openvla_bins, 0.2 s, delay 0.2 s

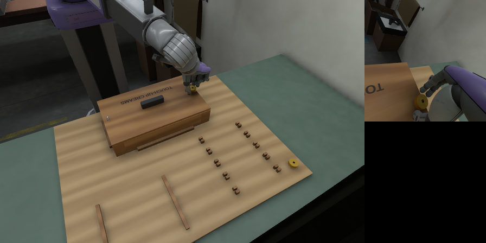R 37 -123 752, 1 67 74, 49 -65 58, 35, tips 15 22 122, 24 72 123, 7 73 123, -9 31 78, -18 32 70. Base. Camera 1384, 0 -66 -75

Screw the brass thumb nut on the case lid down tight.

128 128 128 127 94 90 55 128 130 128 128 129 128 128 125 128 128 128 128 128 128 128 128 128 128
